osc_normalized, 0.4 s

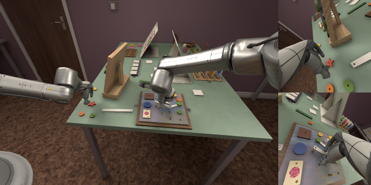R 656 117 53, 0 -1 -100, 99 -16 0, 1, tips 18 39 122, 19 64 124, 7 48 70, -11 45 62. L 549 509 44, 0 0 -100, -93 -37 1, 21, tips 15 -25 123, 17 -77 124, 7 -47 80, -11 -43 71. Base. Head 23 37. Camera 135 37 527, 73 31 -61, 39 -92 0

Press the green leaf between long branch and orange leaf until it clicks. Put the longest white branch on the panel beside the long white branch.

[0.000, 0.000, 0.000, 0.000, 0.000, 0.000, 1.00, 0.000, 0.000, 0.000, 0.000, -0.006, -0.001, 0.000, 0.000, 0.000, -0.006, 0.009, -0.003, 0.016, 0.035, -0.062, -0.004, 0.007, -0.029, 0.59, 0.000, 0.000, 0.000, 0.000, 0.000, 0.000, 0.000, 0.000, 0.000, 0.000, 0.000, 0.000, 0.000, 0.000, 0.000, 0.000, 0.000]
